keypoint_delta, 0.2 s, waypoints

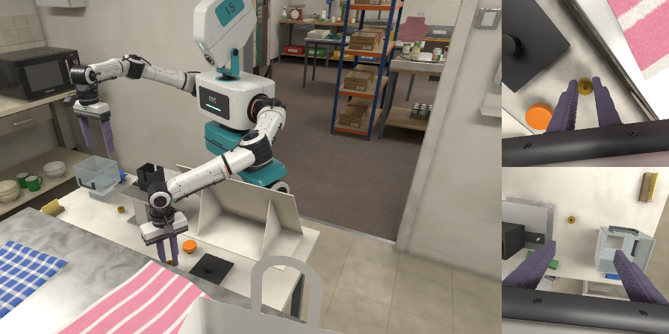R -555 533 1125, 0 100 0, -90 0 44, 95. L -253 778 781, 0 100 0, -84 0 -55, 24. Base. Camera 810, 0 48 88, 100 0 0

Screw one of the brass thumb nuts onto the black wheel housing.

R500500500 L500484500520500513480500487 B500500500
